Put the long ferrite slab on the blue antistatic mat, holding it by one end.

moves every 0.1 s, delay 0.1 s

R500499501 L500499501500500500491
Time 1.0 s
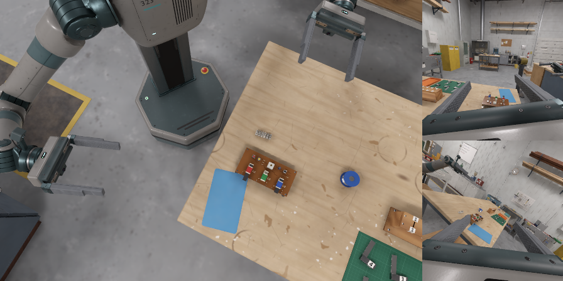C576 R434671276599507489493459409128e327714342 L573659337470507405406479528128e599713462

L495500495501501499500
L488501486504502497486
L480504475507503495500
L474508468509503493500
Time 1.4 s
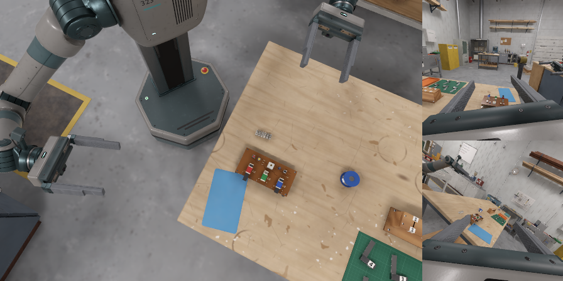C576 R434671277599507489493459409128e327714341 L571659334468510406406480529105e601711461

L470511462511504492486
L467515459512504491500
L466518456512505491486
L465523455512505491500
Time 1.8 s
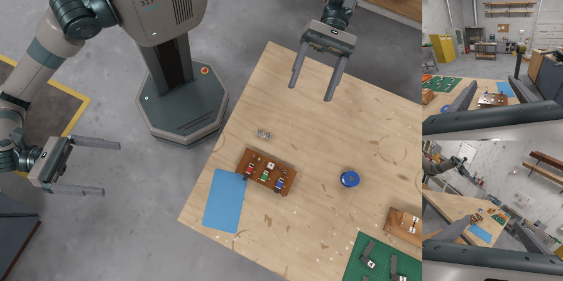C576 R434671276599507489493459409128e327714341 L561664321466525409406485531078e609702444

L464526456512505491486
L465529457513504490500
L466532458513504490487
L467535460513505490500
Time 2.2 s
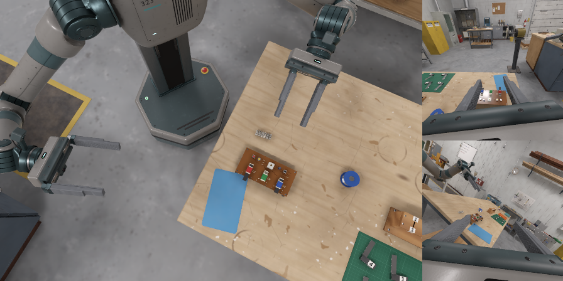C576 R434671276599507489493459409128e327714342 L549673305465542416407490534051e609701418

L468538461512505491486
L470540463512505491500
L472542465512504491492
L474545468513504491500
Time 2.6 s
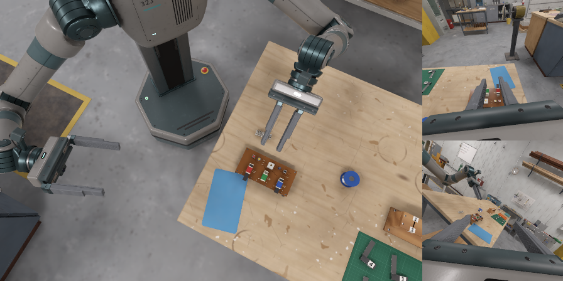C576 R434671276599507489493459409128e327714342 L538686291465557426408495539028e603700396

L476548470513505490500
L478551473513505490500
L481552476511505491500
L484550480508503494500
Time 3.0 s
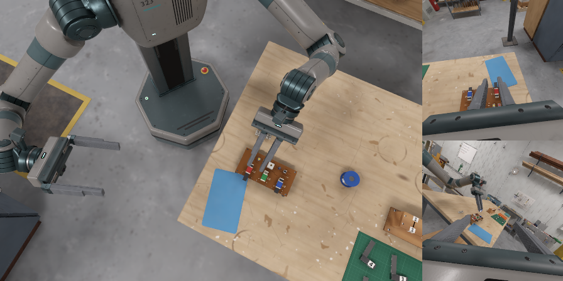C576 R434671276599507489493459409128e327714342 L530704280469572438410499544028e595700381

L487546484
L491538489
L494530493
L497520496
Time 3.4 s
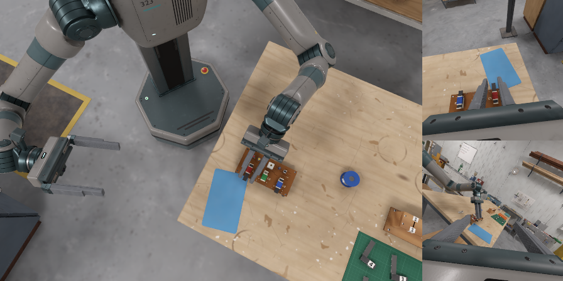C576 R434671276599507489493459409128e327714342 L525719274470576443411500546028e588705376

L498513498
hold
hold
hold
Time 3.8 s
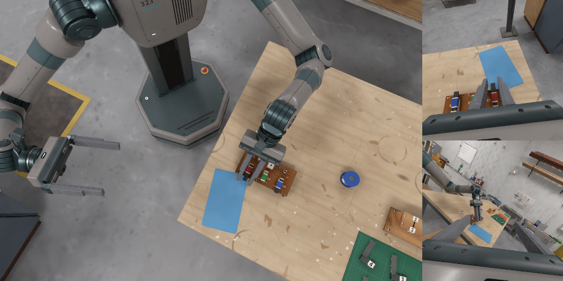C576 R434671276599507489493459409128e327714342 L524724273470576442411500546028e586708377

hold
hold
L501499502
L501498503
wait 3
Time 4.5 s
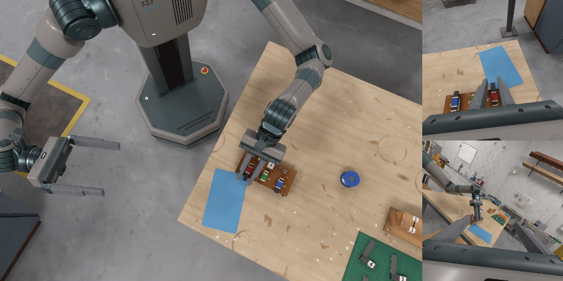C576 R434671276599507489493459409128e327714342 L524724273470576442411500546028e587708377

L501500501500500500496
L501500500499500500491
hold
hold
hold
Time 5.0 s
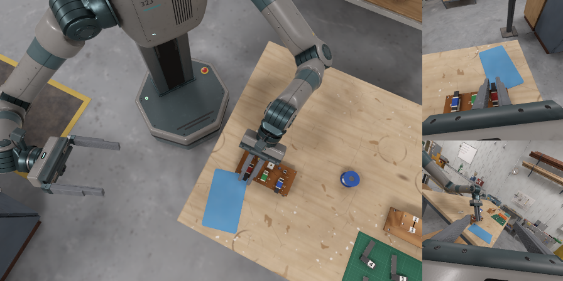C576 R434671276599507489493459409128e327714342 L525724273470576442411500546019e587708377

L500499501500500500490
hold
hold
L499499499
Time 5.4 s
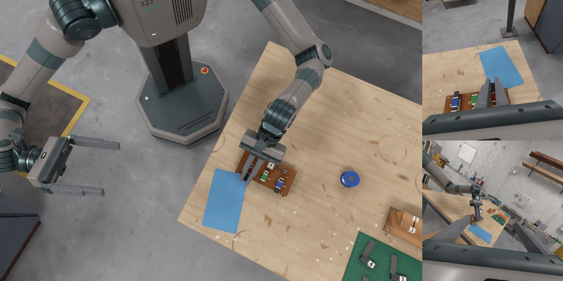C576 R434671276599507489493459409128e327714342 L525724273470576442411500546012e587708377

L498499497500500500497
L497499494500500500505
L495499491
L494499489
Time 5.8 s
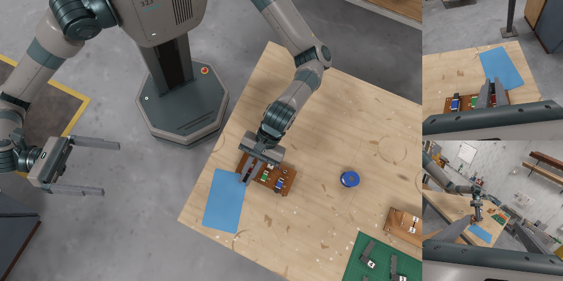C576 R434671276599507489493459409128e327714342 L524724271470576442411500546012e586708376

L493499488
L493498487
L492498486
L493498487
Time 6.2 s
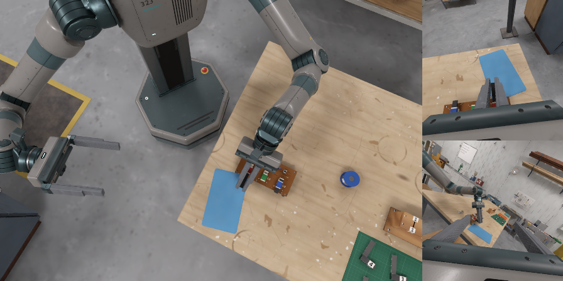C576 R434671276599507489493459409128e327714342 L521724267470576442411500546012e583707372

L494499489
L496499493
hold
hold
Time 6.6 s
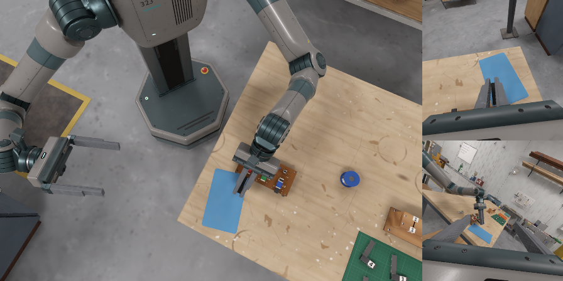C576 R434671276599507489493459409128e327714342 L519724263470576442411500546012e580706368

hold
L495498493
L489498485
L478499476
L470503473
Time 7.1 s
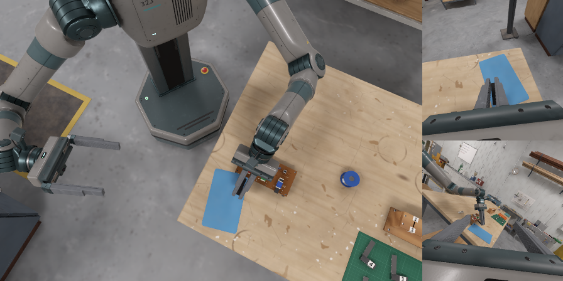C576 R434671276599507489493459409128e327714342 L518724260470576442411500546012e578706366

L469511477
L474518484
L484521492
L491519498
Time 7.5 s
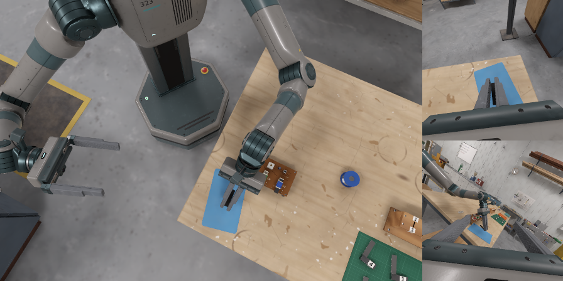C576 R434671276599507489493459409128e327714342 L508727252470576442411500546012e570706359

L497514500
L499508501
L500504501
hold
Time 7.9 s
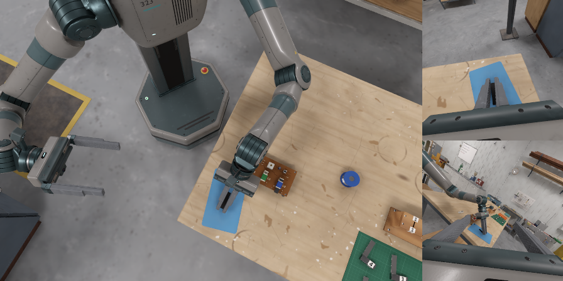C576 R434671276599507489493459409128e327714342 L506733251470576442411500546012e567708359

hold
hold
L501499502500500500516
hold
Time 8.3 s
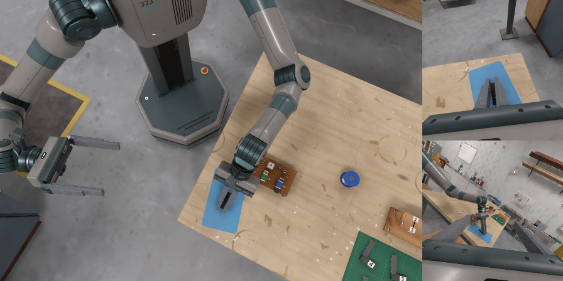C576 R434671276599507489493459409128e327714342 L506734251470576442411500546012e567709359

hold
hold
L500497501500500500506
L500491501
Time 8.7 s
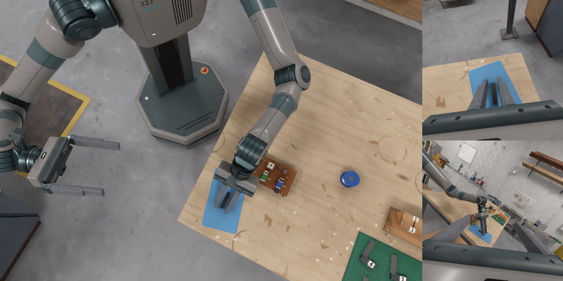C576 R434671276599507489493459409128e327714342 L506734251470576442411500546034e567709359

L501482502500500500506
L503468507
L507456513
L509447517e512480496
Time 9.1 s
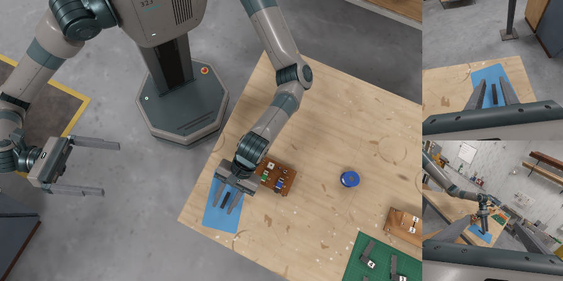C576 R434671276599507489493459409128e327714342 L506727252470576442411500546040e568706358

L509448518
L506463513500500500500
L503481507
L501494503
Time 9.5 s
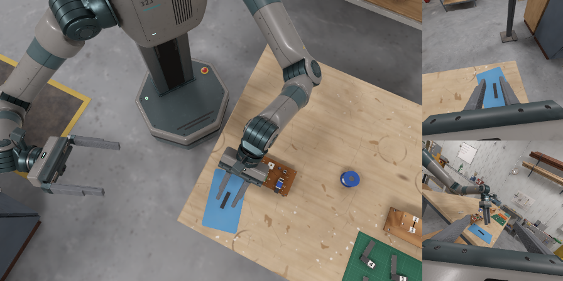C576 R434671276599507489493459409128e327714342 L509711257471576442411501545040e573700357

hold
hold
hold
hold
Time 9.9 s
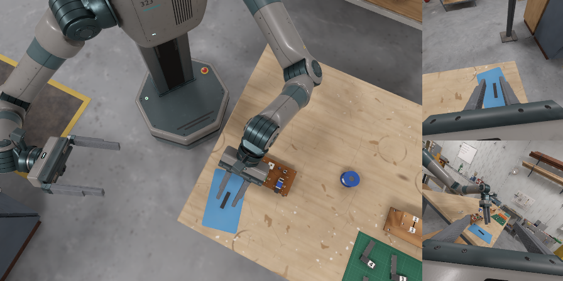C576 R434671276599507489493459409128e327714342 L509711257471576442411500545040e573699357

hold
hold
hold
hold
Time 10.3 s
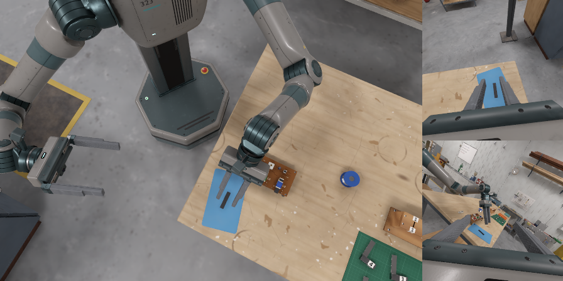C576 R434671276599507489493459409128e327714342 L509711257471576442411500545040e573699357

done
